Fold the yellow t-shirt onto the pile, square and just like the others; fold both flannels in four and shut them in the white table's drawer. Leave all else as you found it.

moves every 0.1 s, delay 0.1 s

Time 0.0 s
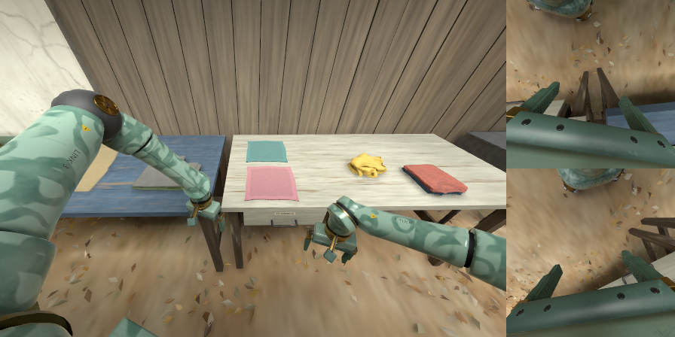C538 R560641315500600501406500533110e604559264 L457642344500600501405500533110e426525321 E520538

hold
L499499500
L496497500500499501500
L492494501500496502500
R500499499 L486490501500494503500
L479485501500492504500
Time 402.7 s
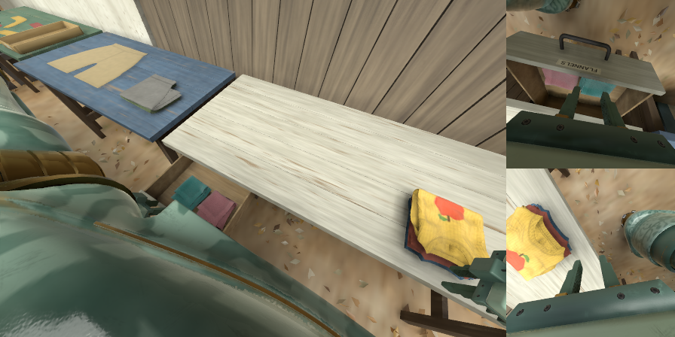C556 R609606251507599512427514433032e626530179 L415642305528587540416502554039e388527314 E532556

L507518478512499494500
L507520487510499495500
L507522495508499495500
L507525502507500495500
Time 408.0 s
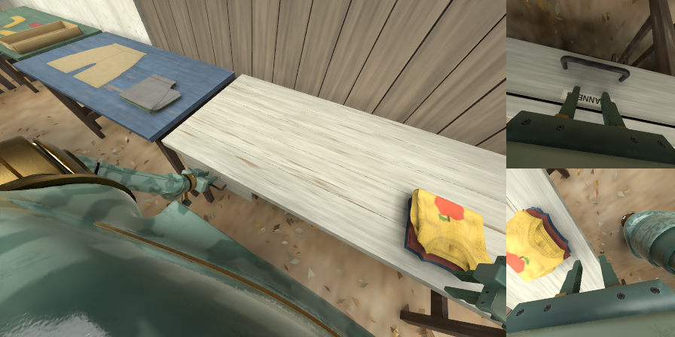C556 R610606248507599512427514432032e626531176 L450659350538569562415500552039e387566298 E532556

R504504478 L485491476
R505505475501500500517 L484491476499500500517
R507507471501500499500 L482491474498500500500
R507508466501500499524 L481490473498500501522
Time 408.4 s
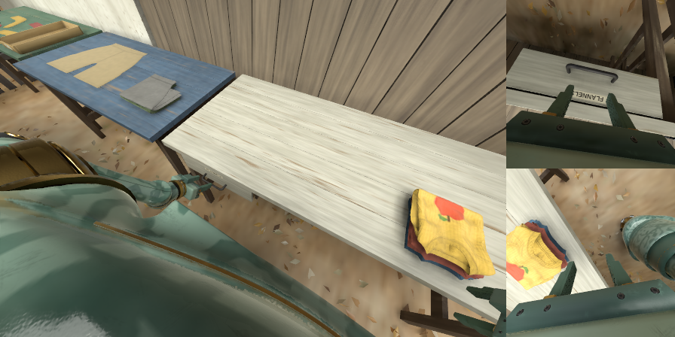C556 R612609236508599513428514433055e619535160 L443654338538570561415500553061e383556298 E532556

R508510462502500498500 L479490471497500502500
R509511459503500498531 L477491470496500503527
R509512455503500498500e454508454 L475491469495500503500
R509512455502500498500e452508459 L476492470495500503500
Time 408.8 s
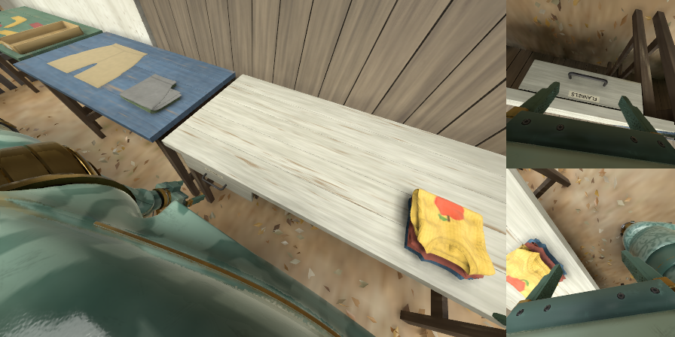C556 R616614218510598517428519433110e603538141 L433650325535574557415500553110e381545301 E532556

R506507472 L485495481497500502500
R502502490 L494498493
hold
hold
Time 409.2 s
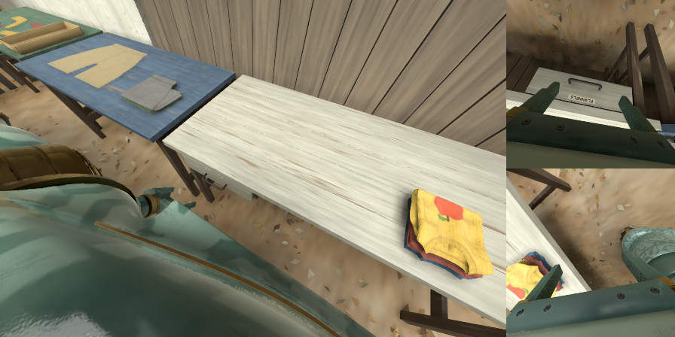C556 R617616211511598517428520433110e595540135 L429649320534577555415500553110e381542302 E532556

hold
L500500500
hold
hold
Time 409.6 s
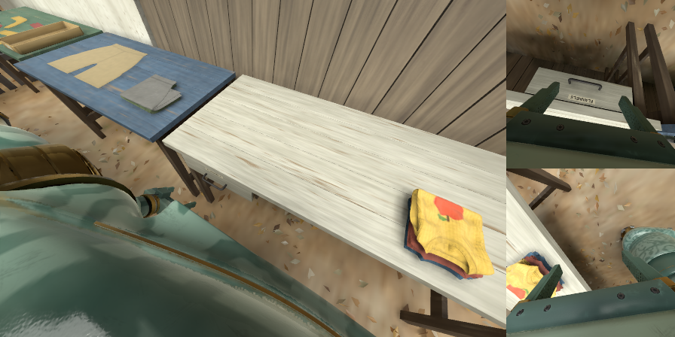C556 R617616211511598517428520433110e595540135 L429649321534576555415500553110e381542302 E532556

hold
hold
hold
hold
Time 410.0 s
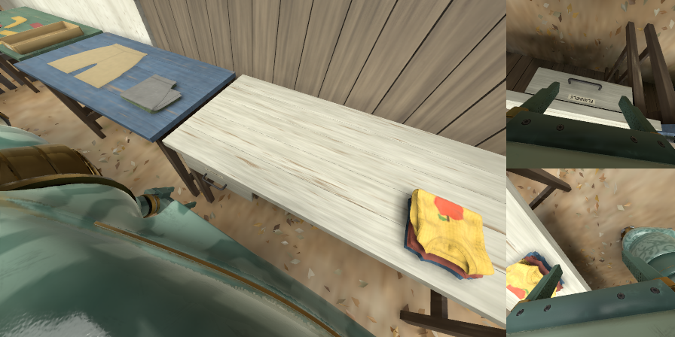C556 R617616211511598517428520433110e595540135 L429649321534576555415500553110e381542302 E532556

hold
hold
hold
hold
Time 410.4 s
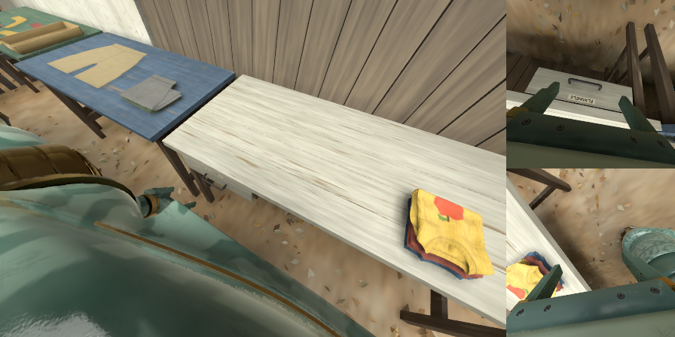C556 R617616211511598517428520433110e595540135 L429649321534576555415500553110e381542302 E532556

done
